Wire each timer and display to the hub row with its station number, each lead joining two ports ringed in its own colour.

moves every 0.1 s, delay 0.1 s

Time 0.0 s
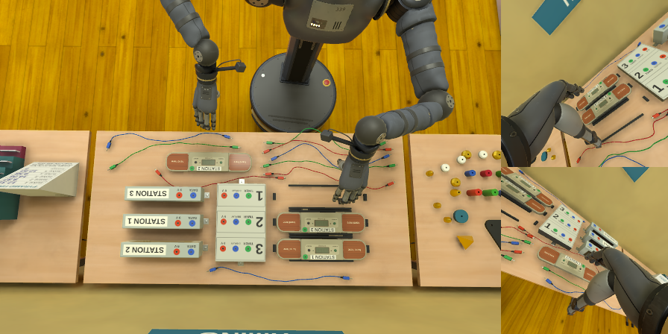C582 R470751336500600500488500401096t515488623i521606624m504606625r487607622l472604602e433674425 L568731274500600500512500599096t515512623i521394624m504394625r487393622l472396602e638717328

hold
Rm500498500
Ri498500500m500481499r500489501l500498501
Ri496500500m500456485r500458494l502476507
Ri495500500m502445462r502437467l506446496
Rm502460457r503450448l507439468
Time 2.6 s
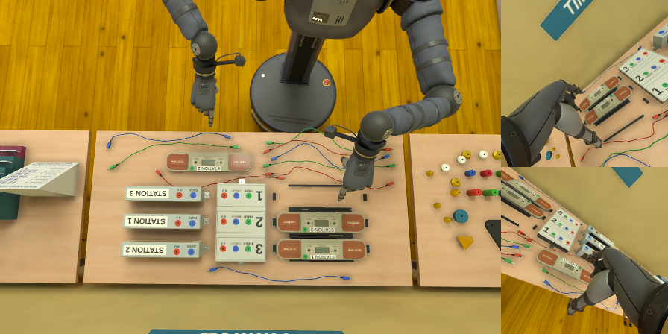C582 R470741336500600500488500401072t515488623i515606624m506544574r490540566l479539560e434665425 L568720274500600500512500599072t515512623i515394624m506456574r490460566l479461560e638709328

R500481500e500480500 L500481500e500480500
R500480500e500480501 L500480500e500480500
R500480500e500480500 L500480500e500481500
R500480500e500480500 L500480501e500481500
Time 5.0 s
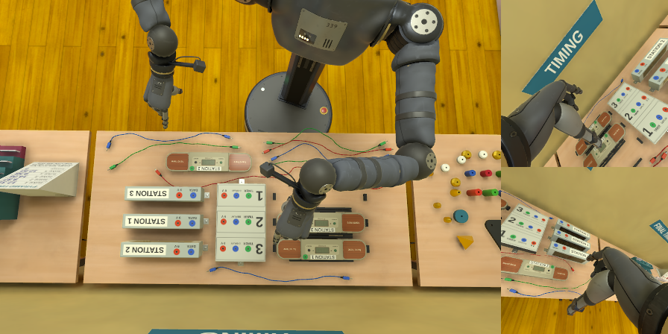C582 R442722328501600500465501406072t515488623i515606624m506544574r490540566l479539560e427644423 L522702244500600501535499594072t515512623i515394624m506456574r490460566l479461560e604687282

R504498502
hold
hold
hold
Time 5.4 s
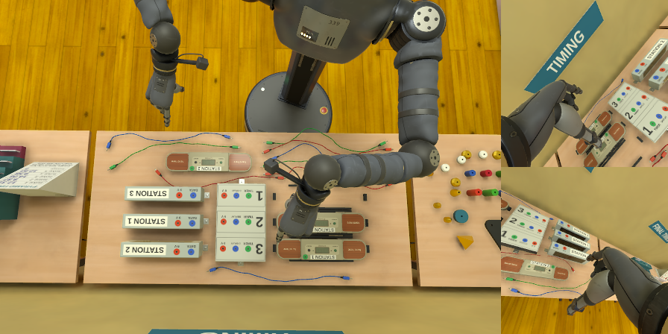C582 R443721329500600500466500406072t515488623i515606624m506544574r490540566l479539560e427644423 L525701246500600500534500594072t515512623i515394624m506456574r490460566l479461560e605687282

hold
hold
L502499502
hold
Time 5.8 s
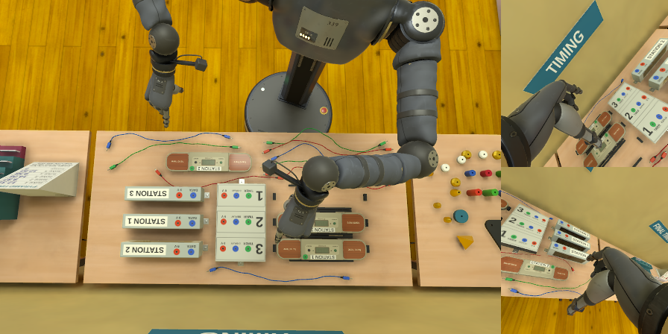C582 R443722328500600500466500406072t515488623i515606624m506544574r490540566l479539560e427644423 L524701245500600500534500594072t515512623i515394624m506456574r490460566l479461560e605687282

hold
R497501500500501500500 L499500499
R492501503500503501500e498507505
R485502505500506502500e496514509
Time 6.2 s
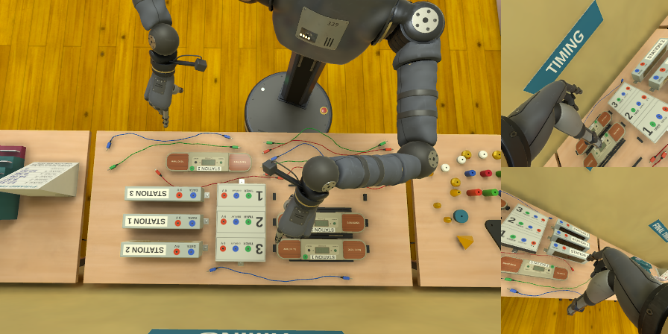C582 R442722328500600500464500407072t515488623i515606624m506544574r490540566l479539560e427644423 L524701245500600500534500594072t515512623i515394624m506456574r490460566l479461560e605687282

R479504507500508502500e495521512
R476507509501509502500e495525512 L500500500
R475510510502511503500e493533512
R475513509503512503500e492539507
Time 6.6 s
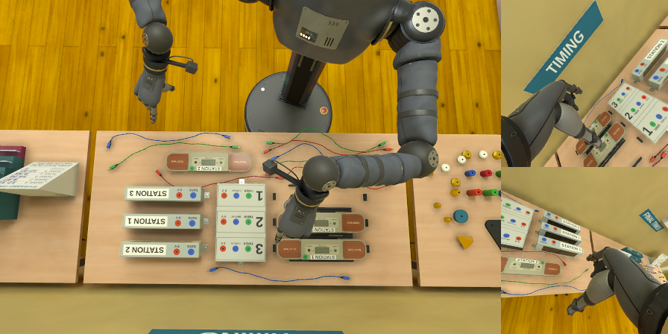C582 R432724332497600501453499412072t515488623i515606624m506544574r490540566l479539560e425653428 L524701245500600500534500594072t515512623i515394624m506456574r490460566l479461560e605687282

R478516507504512503500e492541501
R483519504505511503500e491545497
R488519500505510503500e492548490
R494518495506508503500e493547481
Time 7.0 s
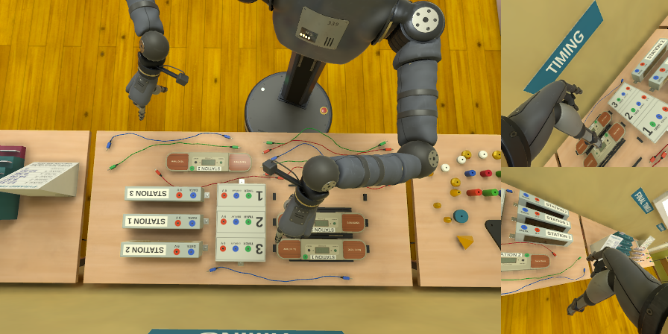C582 R423732334494600508438502421072t515488623i515606624m506544574r490540566l479539560e422671429 L524701245500600500534500594072t515512623i515394624m506456574r490460566l479461560e605687282

R500517491507507504500e494543474
R505511485506505505500e496537466
R508506482506504506500e497530463
R510502482506502507500e499522461
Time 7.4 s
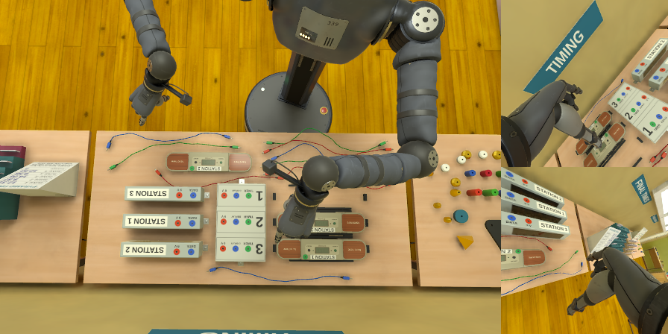C582 R424738330489598518431505428072t515488623i515606624m506544574r490540566l479539560e419689418 L524701245500600500534500594072t515512623i515394624m506456574r490460566l479461560e605687282

R510498482505501508500e500516463
R510495484504501507500e501511467
R509493486503501507500e502507470
R508493488502501506500e502503475
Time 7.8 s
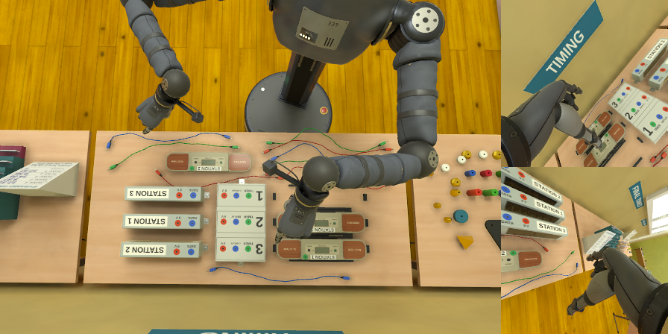C582 R427736323479595525429503430072t515488623i515606624m506544574r490540566l479539560e419697402 L524701245500600500534500594072t515512623i515394624m506456574r490460566l479461560e605687282

R505494492502501504500
R502497496501500502500
R501499499
hold
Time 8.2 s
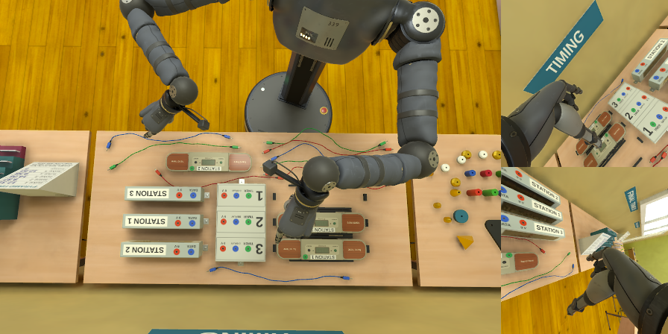C582 R429735320474593527428500430072t515488623i515606624m506544574r490540566l479539560e420698394 L524701245500600500534500594072t515512623i515394624m506456574r490460566l479461560e605687282

hold
hold
R499504498t500505501i500496501 L500507501t500495501i500504501
R497510495t500512501i500489501 L499515504500500499500t500488501i500511501
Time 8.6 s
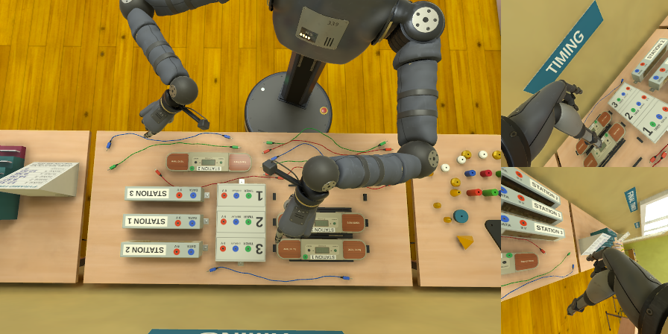C582 R429735320474593527428500430072t515488623i515605624m506544574r490540566l479539560e420698394 L524701245500600500534500594072t515512623i515395624m506456574r490460566l479461560e605687282

R494517491t500512501i500488501 L498527506499499497500t500488501i500512501
R492523488t500513500i500487500 L496538508499498496500t500487500i500513500
R490530485t500512500i500487500 L493549509499498494500t500488500i500513500
R488534482t500513500i500487500 L491555509498498492500t500487500i500513500
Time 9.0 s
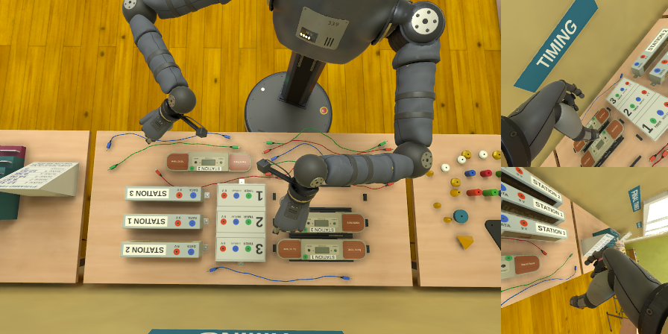C582 R426743315474593527428500430048t515504624i515589625m506544574r490540566l479539560e421701393 L523715248505600499532499595048t515496624i515411625m506456574r490460566l479461560e605693283

R488536481t500513500i500487500 L490557508498497491500t500487500i500513500e485518505
R488536482t500511500i500488500 L489557508498496490500t500489500i500512500
R487536482t500509500i500488500e507511487 L489557509497496488500t500491500i500512500
R487535482t500508500i500489500e507510486 L490558511497496487500t500492500i500511500
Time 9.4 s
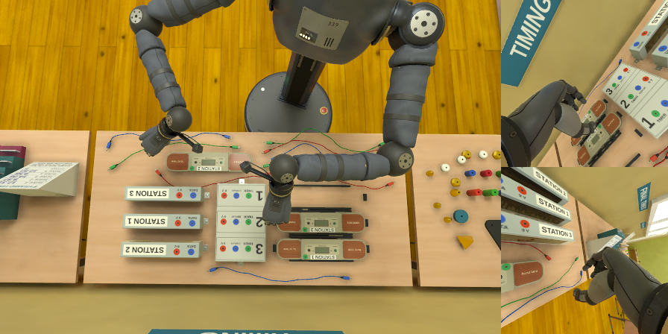C582 R421759307474593527428501430025t515518624i516573625m506544574r490540566l479539560e424707388 L519741252520598497527497596025t515481624i515427625m506456574r490460566l479461560e598702285

R488534481499500501500t500509500i500496500 L493557514497495487500t500491500i500504500
R488535481t500502500 L496555519497495486500t500498500
R488535482t501509498i501490498m500500499r500500499l500500499 L501553523497495486500t501491498i501510498m500500499r500500499l500500499
R489536482t500503500i500497500m500500501r499500500 L506551527496495486500t500497500i500503500m499500500r499500500
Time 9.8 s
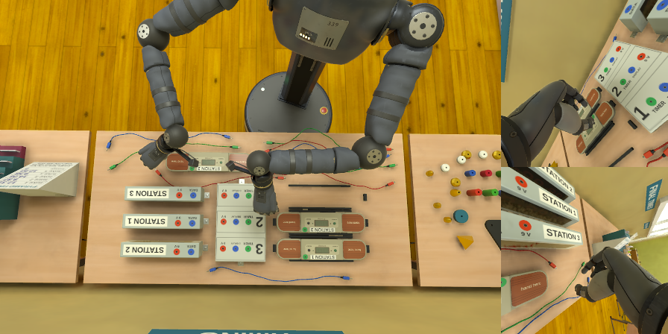C582 R415775298474593527428500431014t515526624i516566625m506544574r490540566l479539560e428713381 L517765259540591495520497598014t515474624i516434625m506456574r490460566l479461560e585711291

R489535482t501510498i501492498m500500499r500500499 L510548531496495486500t501490498i501508498m500500499r500500499e479521520
R489534483t501520494i502483494m500500497r500500497l500500498 L513545534497495486500t501480493i502517493m500500497r500500497l500500498
R491532486t499498501i499503501m500500501r500500501l500500501 L515543534497495487500t499502501i499497501m500500501r500500501l500500501
R494529490m500500502r500500501l500500501 L516540534497496488500r500500501l500500501
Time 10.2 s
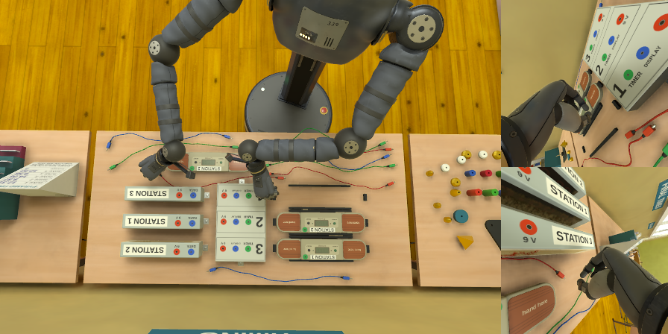C582 R410791291474593527428500430000t516541621i517552622m506544572r490540564l479539558e435719373 L523786273559580494511498599000t516459621i517448621m506456572r490460564l479461558e575722301

R496524494m500500502 L515534528498497490500m500500502
R498519497 L512528521499498493500e494520522
R500513499t500499500 L507520513499498496500t500501500e497515518
R501507500 L504512506
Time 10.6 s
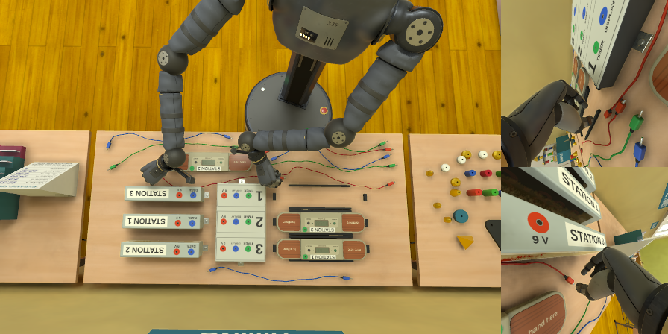C582 R409801288474593527428500430009t515530625i515563625m506544575r490540566l478539560e440724368 L529800284570571495507500600009t515470625i515437625m506456575r490460566l478461560e571731311

R500503500 L501505502
hold
hold
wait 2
R499503501 L502505499
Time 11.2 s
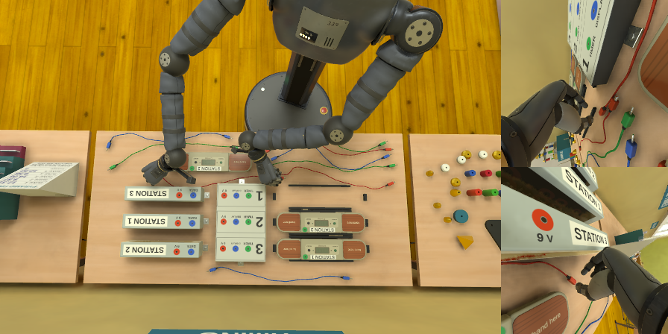C582 R409802288474593527428500430009t515530624i515563625m506544575r490540566l478539560e441724367 L529802285570571495506500600008t515470624i515437625m506456575r490460566l478461560e570734314

R498507502 L504511499501499499500
R498512503500500499500 L505515500
R497515503 L504517500
R498513503 L503514499
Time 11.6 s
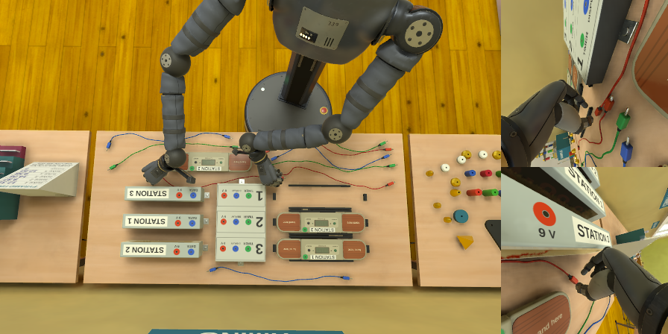C582 R408805289474593527428500430009t515530624i515563625m506544575r490540566l478539560e442725367 L531806285571570497505499600008t515470624i515437625m506456575r490460566l478461560e570735316

R499510501 L501509498
R500509500 L500505496
R500508500 L500504495
R500505500 L500503495
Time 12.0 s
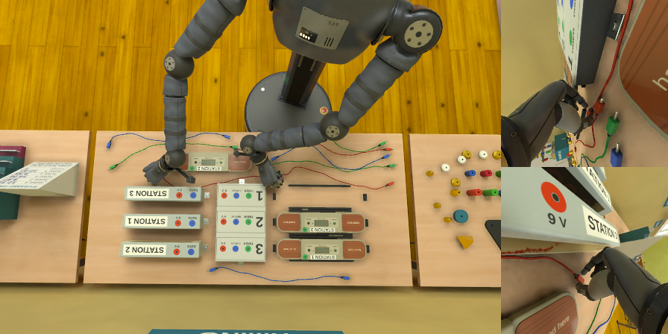C582 R407810290475593527428500430009t515530624i515563625m506544575r490540566l478539560e445727365 L531811284571570497505499600009t515470624i515437625m506456575r490460566l478461560e568736318

R500503500 L500502497
L500502499
Ri500502500 Li499498500
Li500497500
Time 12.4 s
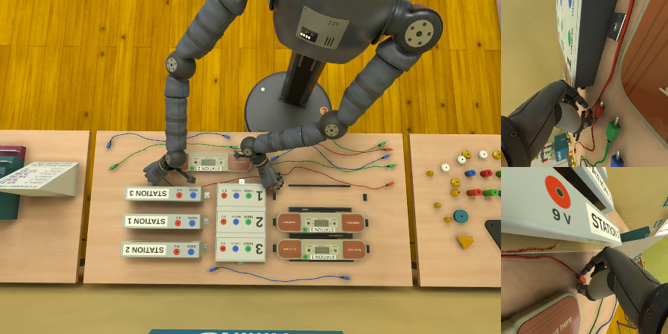C582 R407811290474593526428500430008t515530624i515563625m506544575r490540566l478539560e446728365 L532812282571570496505500600008t515470624i515438625m506456575r490460566l478461560e567736319

hold
Rt501504500i500497500 Lt501495500i500502501
R500502500t500505500
R500501500t501505500i501496500e498497501 Lt501494500i501504500
Rt501505500i501495500e498497501 Lt500495500i501506500
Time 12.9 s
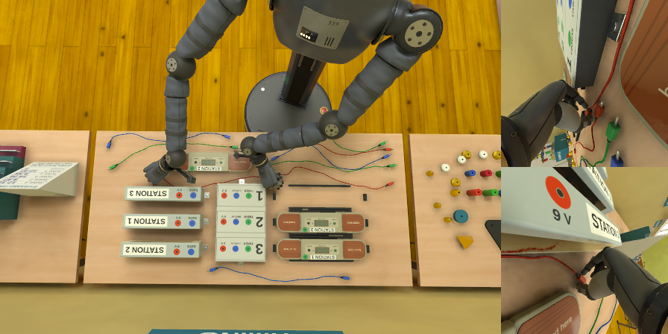C582 R407811290474593526428500430006t514532624i515563625m506544574r490540566l478539560e446728365 L531812282571570496505500600005t515467625i515438626m506457574r490460566l478461560e567736319

Rt500505500i500495500 Lt500495500i501507500
Rt500505500i500494500 Lt500499500i500503500
Rt500505498i501494498 L501502501t501489496i502512495m500500499r500500499l500500499
Rt502515494i503483493m500500497r500501498l501500498 L501502501501499500500t503478491i504522490m500500497r500500497l501500497
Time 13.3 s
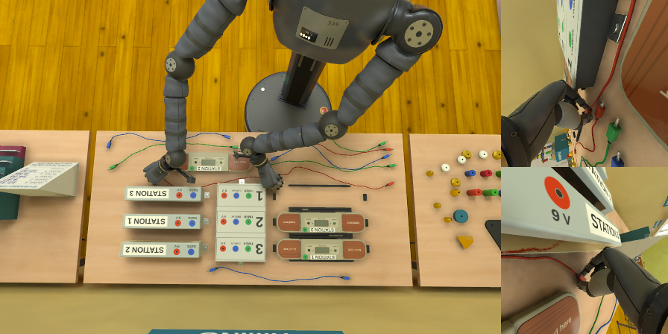C582 R407811290474593526428500430001t515536625i515560626m506543574r490540566l478539560e445727365 L531812282571570496506500600001t515465625i515440627m506457574r490460566l478461560e567736319

Rt503525488i505474487r500500497 Lt504471486i506530485
Rt504528487i506472486m500500497r500500497l501500497 Lt503473487m500500497r500500497l501499497
Rm500500497r500500497 Lm500500497r500500497l501499497
Rm500500497r500500497l501500497 Lm500500497
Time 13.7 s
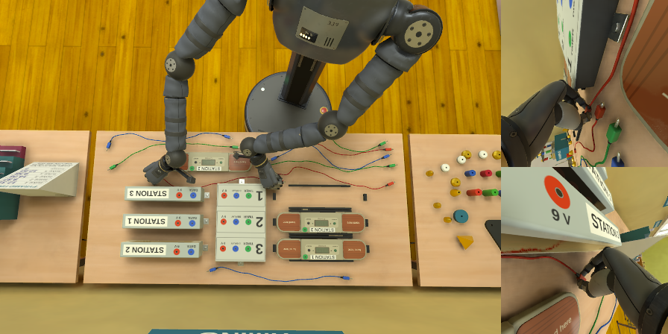C582 R407811290474593527428500430000t515538624i516558625m506544572r490540563l479539557e445727365 L531812282571570497505500600000t515461624i516441626m506456571r490460563l479461556e567736319

Rm500500497r500500497 Lm500500497r500500497l500500498
Rm500500497r500500497l500500498
Rm500500497r500501497l500500498 Lt503474488i506530485m500500497r500499497l500500498
R502498500 L499499501
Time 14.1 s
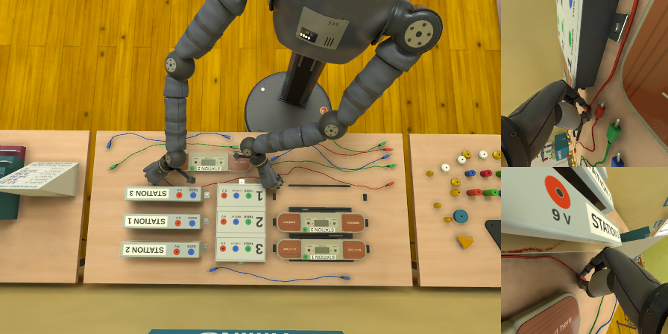C582 R407811290474593527428500430000t515538624i516558625m506544567r490540559l479539554e445727365 L531812282571570497505500600000t515461623i516441626m506456568r490460559l479460553e567736319

R503493500m500500497r500501498l500501498 L497494501m500500497l500499498
R503483500t503520492i504479491m500500497 L493485499501501502500t503477490i505527487m500500497r499499498
R504472499499499499500t501512496i502487496r499501498 L489476498502502504500t502485495i504520492
R502461495498499497500m500501498l500501499 L485470496504504508500t501489496i502516494m500499498r500499499l500499499
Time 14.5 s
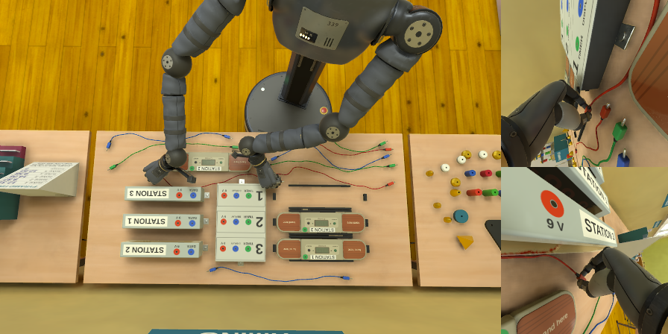C582 R408806290475593526428500430000t515538624i516558625m507544564r490541557l479540552e443726367 L529807282569572497506499600000t515462624i516441626m506456564r490459557l478459551e568735317

R498454492497498495500t502514495i503485494r499501499 L481467494506506513500r500498499e517485474
R491453486495497491500t502513496i503486495r500502499l500501499 L478469493509507517500t502486495
R485456483492495487500 L476472494510508519500i503516494
R483460482490494483500e485479506 L475474499510509521500t503482494i503519493
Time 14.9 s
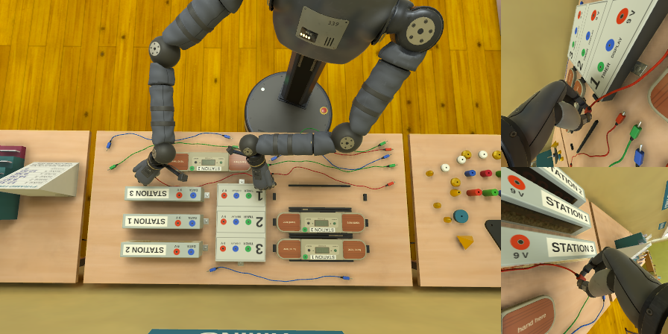C582 R407787285484597519431503427000t515537624i517558626m507545563r490543556l478541551e435719371 L519794280552585499517491598000t514463624i516442626m506455563r490457556l478458550e575729307

R483463485489494481500t502515495i501485495e487481506 L474475503511510522500t503487496i503515495
R488466493487493480500e488487513 L475477508511510521500
R495469503487493480500t502513495i501487495e488490521 L476477513510509521500t502484495i503518493
R504470514487493480500t503516494i503484493 L478478519510509522500t502486495i502516494
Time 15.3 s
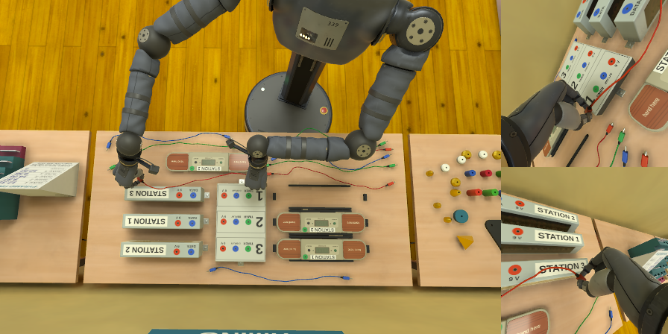C582 R402771279511599502441508420000t515537624i516559626m507545562r490543555l478541551e429711375 L507784282523597508535484592000t515463624i517442626m506455563r490457556l478458550e585727301

R514472524487493481500t503519493i504481492 L479479524511510522500t501487495i502515494
R522475533488494482500t503522491i504479491 L482480529511510521500t502484494i503517493
R528478540490494482500t503524489i503476489 L484481532511509521500t502481493i503520492
R532483544491494483500t504526488i501473487 L487483535511509522500t502484494i503517493e522512506
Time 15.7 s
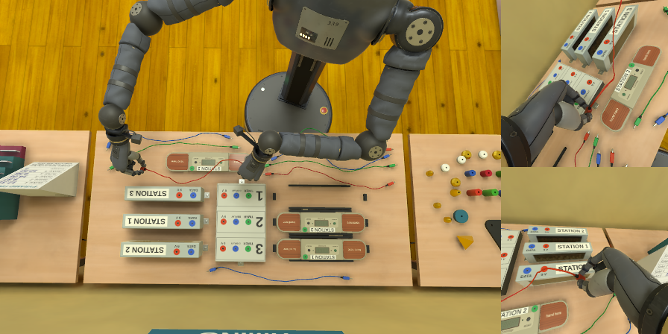C582 R409759290538591486451507413000t514538624i521558626m507545562r490543555l478541551e424708392 L497774294493597523554484583000t515463624i516442626m506455563r490457556l478458550e593730301

R534487546491494485500t507526488i500472485 L490484538511509522500t502481493i504520492
R536491547492495486500t509526488i503472486 L492486540511509521500t502478491i504522490
R536494546493495486500t510527488 L493488540510510521500t503475490i504525488
R533498542494495488500 L496491536509509519500t505473488i502528485
